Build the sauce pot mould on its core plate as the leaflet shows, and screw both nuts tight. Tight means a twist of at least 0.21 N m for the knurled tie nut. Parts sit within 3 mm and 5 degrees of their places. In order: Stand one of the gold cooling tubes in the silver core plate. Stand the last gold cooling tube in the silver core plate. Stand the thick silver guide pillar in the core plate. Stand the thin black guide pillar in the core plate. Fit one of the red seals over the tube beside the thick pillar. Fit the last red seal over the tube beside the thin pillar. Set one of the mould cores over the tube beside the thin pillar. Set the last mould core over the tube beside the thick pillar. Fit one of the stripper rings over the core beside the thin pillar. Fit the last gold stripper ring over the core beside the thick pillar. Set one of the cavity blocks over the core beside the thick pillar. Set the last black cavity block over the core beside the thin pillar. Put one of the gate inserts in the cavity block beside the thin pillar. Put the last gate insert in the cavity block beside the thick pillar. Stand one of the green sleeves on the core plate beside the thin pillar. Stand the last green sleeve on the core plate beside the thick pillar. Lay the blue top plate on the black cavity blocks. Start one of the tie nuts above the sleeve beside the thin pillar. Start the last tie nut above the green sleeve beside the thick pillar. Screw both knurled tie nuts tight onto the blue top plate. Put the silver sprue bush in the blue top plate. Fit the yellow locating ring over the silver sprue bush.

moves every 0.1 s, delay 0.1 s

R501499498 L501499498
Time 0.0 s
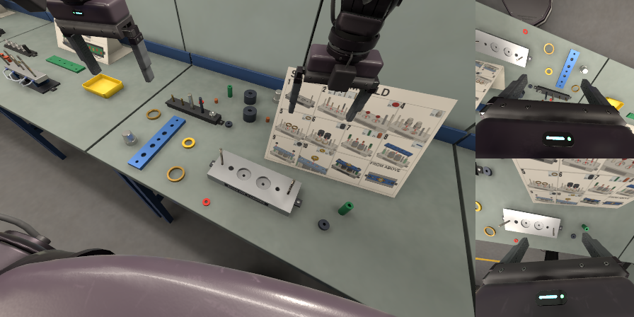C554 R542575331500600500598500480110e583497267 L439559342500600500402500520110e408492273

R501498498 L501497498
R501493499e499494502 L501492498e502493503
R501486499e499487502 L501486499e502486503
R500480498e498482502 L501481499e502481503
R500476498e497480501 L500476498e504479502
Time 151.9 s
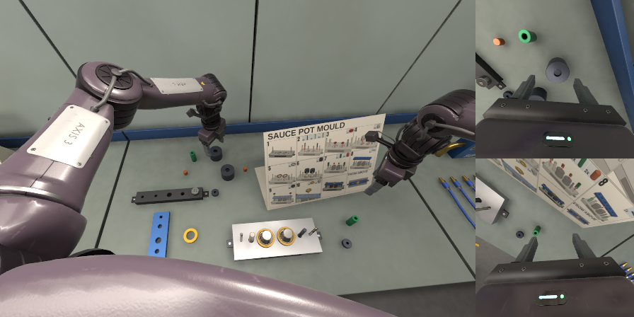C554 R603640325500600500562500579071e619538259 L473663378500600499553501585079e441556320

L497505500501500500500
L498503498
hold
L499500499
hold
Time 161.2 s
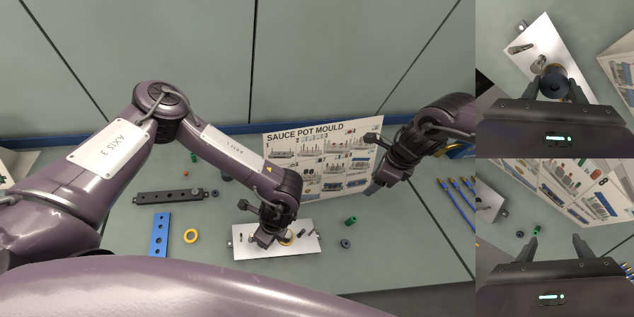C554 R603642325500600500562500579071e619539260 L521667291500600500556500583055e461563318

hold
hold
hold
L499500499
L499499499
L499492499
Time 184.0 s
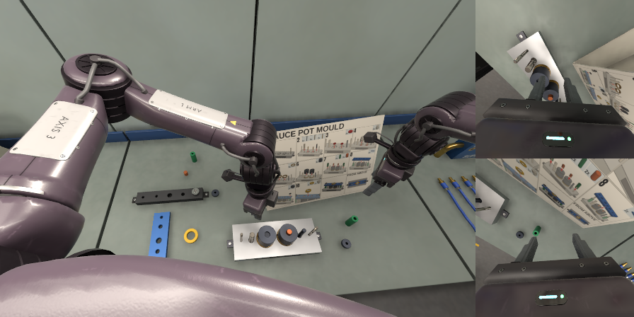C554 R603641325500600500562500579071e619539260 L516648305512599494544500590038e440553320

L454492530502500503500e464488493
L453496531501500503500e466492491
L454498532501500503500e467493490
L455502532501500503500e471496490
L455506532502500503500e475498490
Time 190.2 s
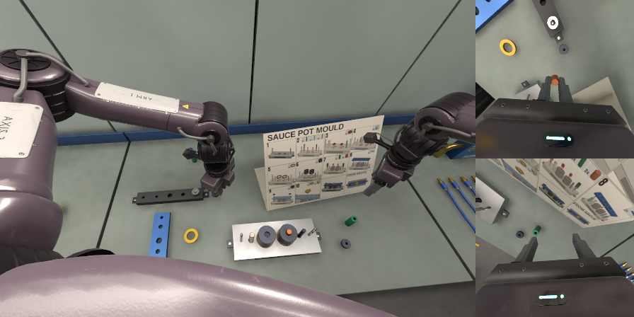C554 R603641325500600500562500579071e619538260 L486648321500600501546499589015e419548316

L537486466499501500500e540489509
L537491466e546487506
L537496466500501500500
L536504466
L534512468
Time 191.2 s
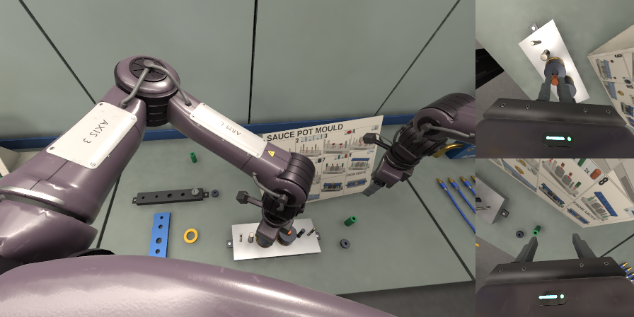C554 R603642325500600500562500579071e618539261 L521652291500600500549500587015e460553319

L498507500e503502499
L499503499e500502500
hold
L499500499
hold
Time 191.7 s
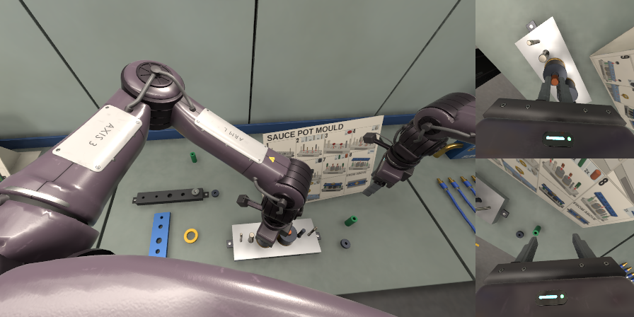C554 R603642325500600500562500579071e618538260 L521656291500600500549500587015e461555319

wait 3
L498500499
hold
hold
L498499499
hold
hold
L499500500
L499501500
L499502499
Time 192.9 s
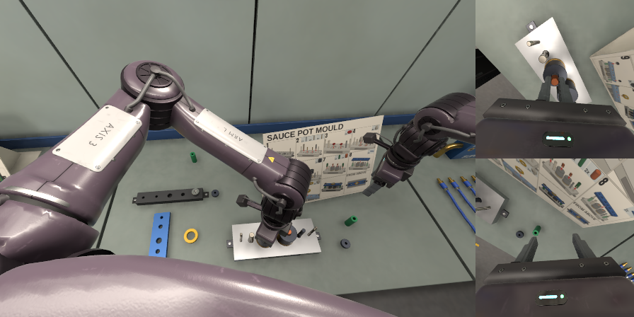C554 R603642325500600500562500579071e618538260 L521656291500600500549500587015e461555319

L499504499
L499505499
L499505499
L499504499
L499504499
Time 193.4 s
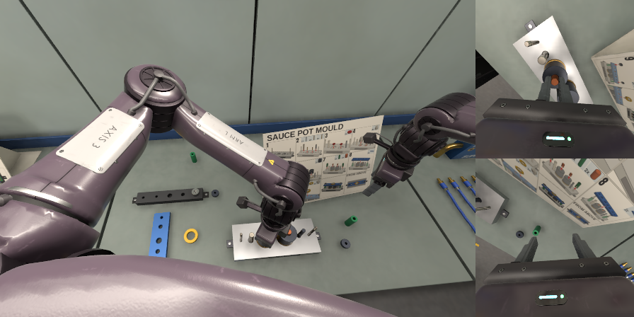C554 R603642325500600500562500579071e618538260 L521659291500600500549500587015e461556318

L499505499
L499505499
L498504499
L499499499
hold
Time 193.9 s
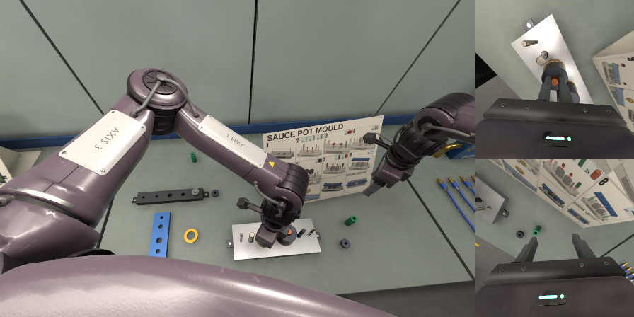C554 R603642325500600500562500579071e619539261 L521661292500600500549500587015e462558318

hold
hold
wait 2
R499499499500500500473 L498500499500500500513
hold
hold
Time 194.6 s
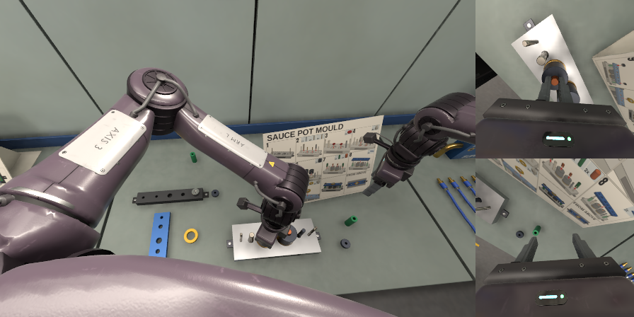C554 R603642325500600500562501579071e618539260 L521660291500600500549500587015e462558318

hold
hold
hold
hold
hold
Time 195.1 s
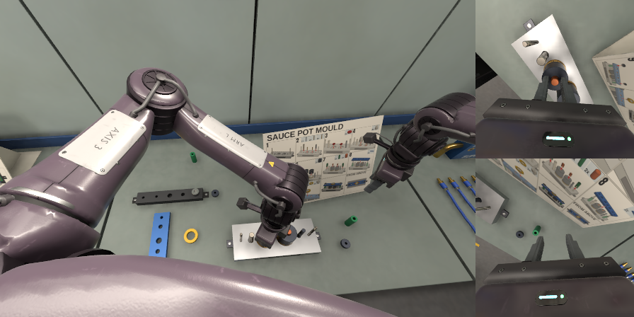C554 R603642325500600500562501579044e618539260 L521661291500600500549500587028e461557318

R498500497 L499497500
R497504493500498500500e502508499 L497489501
R495509487500495499500e505512495 L493482504
R493515480500493500500e507514491 L484479512
R491521476500491500500e509516487 L474478521
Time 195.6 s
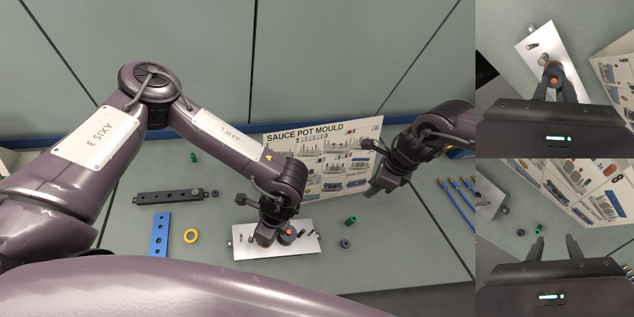C554 R601645321500600500558500582044e620541259 L519655293500600500549500587028e459555319

R490526474500489500500 L466478528
R490529474500489500500e506517490 L462481532
R493528480501490500500e505518492 L461486534
R496524487501492500500 L461491534
R498518493500495500500 L461496535
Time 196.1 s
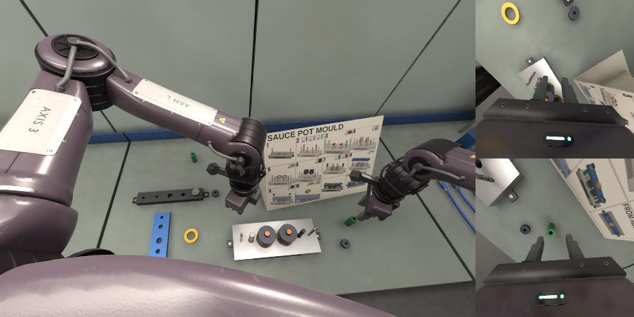C554 R598660309500600500541500591044e624551252 L500646310500600500549500587028e436545320

R499512497 L461500537
R498506499 L461501538
R499503499 L462500538e473494490
L462498538e480495491
L463496538e480497491
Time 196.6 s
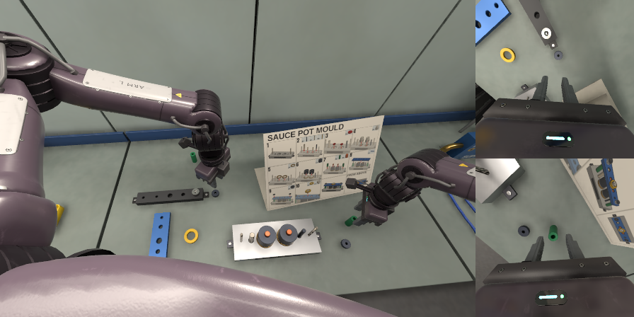C554 R598665308500600500538500592044e624553253 L479645331500600500549500587028e416542314

L463494537e485495492
L464493536
R499499499 L468493533
L472495527
L480496519
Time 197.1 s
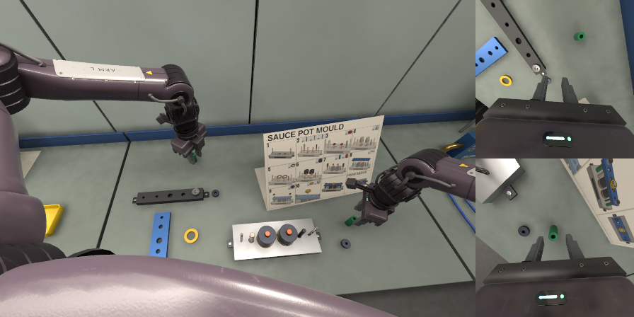C554 R598665308500600500538500592044e624553253 L459642351500600500549500587028e407540309

L487498511
L494499504
hold
L500500499
hold
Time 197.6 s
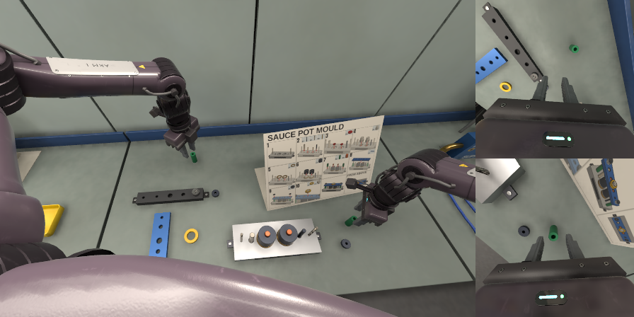C554 R598665308500600500538500592044e624553253 L455642356500600500549500587028e406540308

R499500499
R499505498
R500511497
R500516497
R499517498e496514507
R499513499e497511505
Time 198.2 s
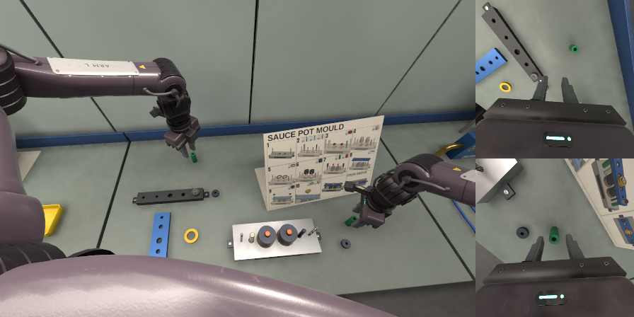C554 R598669307500600500538500592044e624555254 L455642356500600500549500587028e406540309

R500509498e497507505
R500505499e498505503
R499502499e498502504
Re498502504
hold
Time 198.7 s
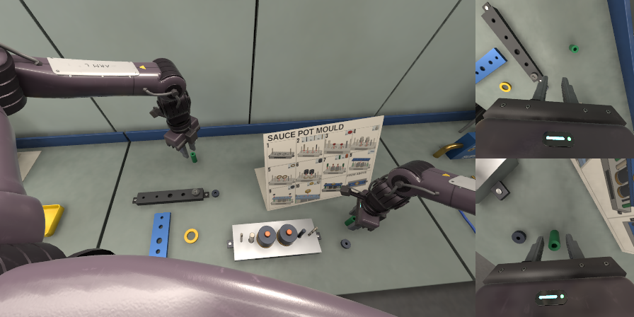C554 R598675307500600500538500592044e623559255 L455642356500600500549500587028e406540309

R500500499
hold
hold
R499499499500499500466
hold
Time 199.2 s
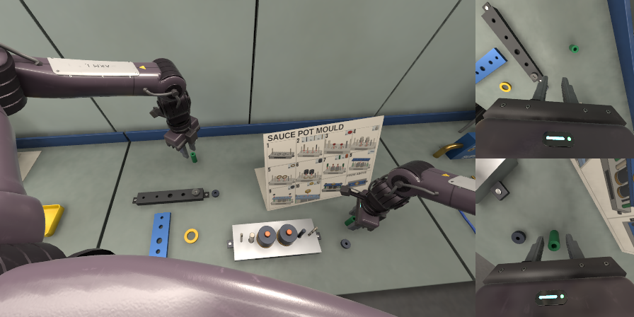C554 R598676307500600500538500592044e623559254 L455642356500600500549500587028e406540309

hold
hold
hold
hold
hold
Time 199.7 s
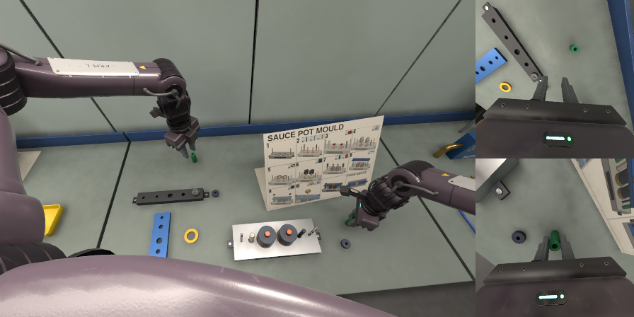C554 R598676307500600500537500593021e623559255 L455642356500600500549500587028e406540309

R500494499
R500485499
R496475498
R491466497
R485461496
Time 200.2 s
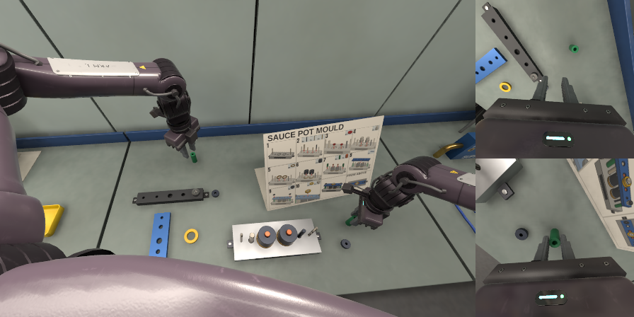C554 R597670307500600500537500593022e624557252 L455642356500600500549500587028e406540308

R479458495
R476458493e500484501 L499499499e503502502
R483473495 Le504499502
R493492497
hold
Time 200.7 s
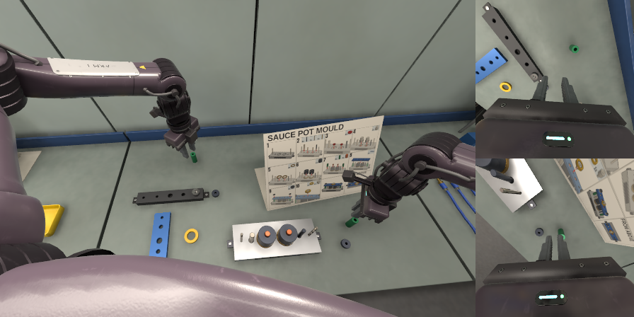C554 R588649305500600500537500593010e626550249 L455642356500600500549500587028e407540309

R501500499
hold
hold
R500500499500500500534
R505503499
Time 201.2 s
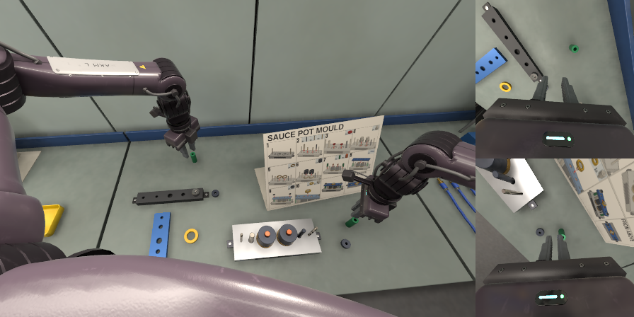C554 R587649305500600500537500593010e625550249 L455642356500600500549500587028e406539309

R511508500
R518515500
R522520501501501500500
R519522501
R512522500
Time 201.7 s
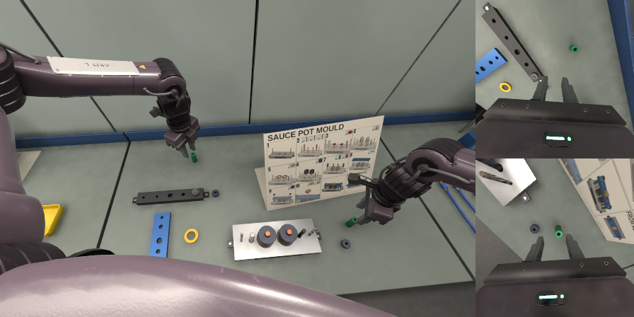C554 R595656306500600500538500593044e626552248 L455642356500600500549500587028e406539309

R505518500500500499500
R501512500
R499506499
R499502499
hold
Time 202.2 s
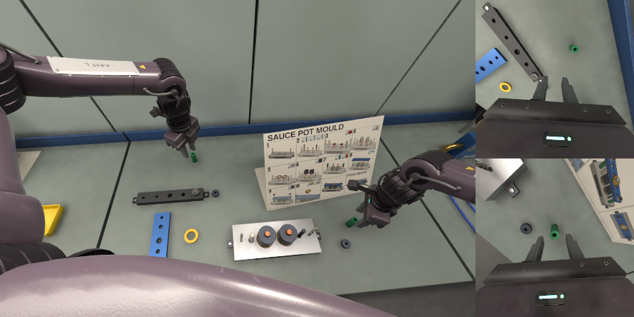C554 R598665306500600500538500592044e625555249 L455642356500600500549500587028e406539308

hold
hold
R499506499
R499512499
R500516499
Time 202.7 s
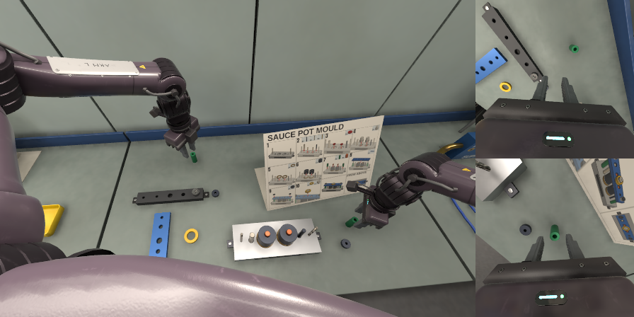C554 R598667306500600500538500592044e625556250 L455642356500600500549500587028e406539309

R500518499
R499515499e496504509
R500510499
R500504500
R499502498
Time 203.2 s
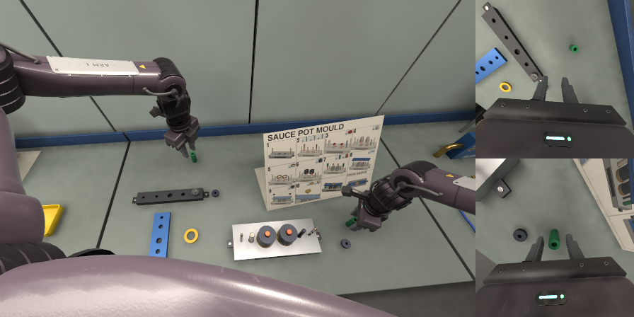C554 R598674306500600500538500592044e623558253 L455641356500600500549500587028e406539308

hold
R500500499
hold
hold
hold
R499499499500500500466
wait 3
